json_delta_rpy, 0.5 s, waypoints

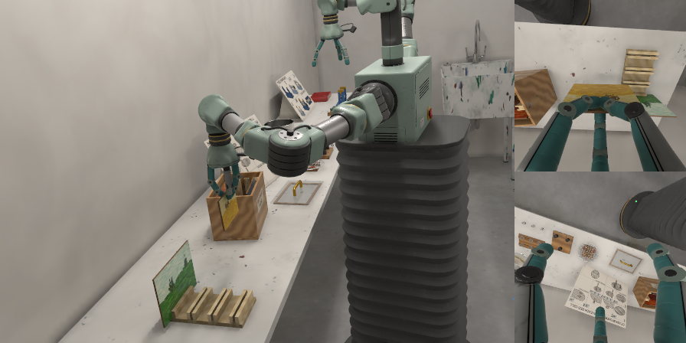R 372 -425 489, 0 0 -100, 0 100 0, 142, tips 0 -82 147, 71 41 147, -71 41 147. L 376 474 276, 1 0 -100, -69 72 -1, 0, tips 0 6 146, 5 -3 146, -11 -6 146. Base. Camera -354 1520 786, 48 -81 -34, -87 -47 -13

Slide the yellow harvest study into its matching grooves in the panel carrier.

{"right": {"position": {"x": -0.1, "y": -0.8, "z": -0.7}, "rotation": {"roll": 0.1, "pitch": -0.1, "yaw": 0.0}}, "left": {"position": {"x": 102.1, "y": -167.5, "z": 1.9}, "rotation": {"roll": 0.1, "pitch": -0.8, "yaw": 3.3}, "grip": 0.05, "thumb": {"thumb_x": 0.0, "thumb_y": -15.3, "thumb_z": -9.1}, "index": {"index_x": -18.1, "index_y": 10.0, "index_z": -13.1}, "middle": {"middle_x": 19.3, "middle_y": 12.0, "middle_z": -13.1}}}
